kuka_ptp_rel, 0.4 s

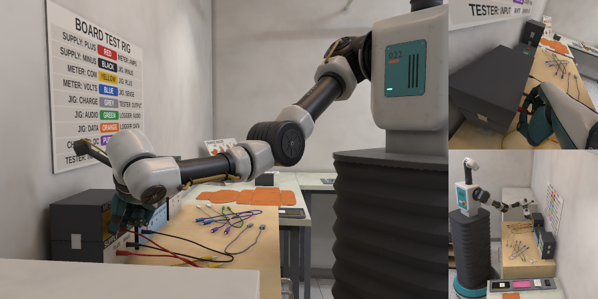R joints 49 -4 38 -41 -103 141, 568 -327 961, 25 -25 -94, -71 -71 0, 0, tips 17 38 106, 18 58 108, 6 45 63, -10 43 56, -22 42 51. Torso joints 449. Base. Camera 823 428 1198, -57 -82 -8, -82 57 -1

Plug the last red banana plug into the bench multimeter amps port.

PTP_REL {A1 -0.52, A2 -0.21, A3 1.39, A4 -0.32, A5 -0.71, A6 -0.44}
GRIP(4.0)
SET_thumb({thumb_x -0.2, thumb_y -5.1, thumb_z 0.5})
SET_index({index_x -0.1, index_y 5.2, index_z 0.4})
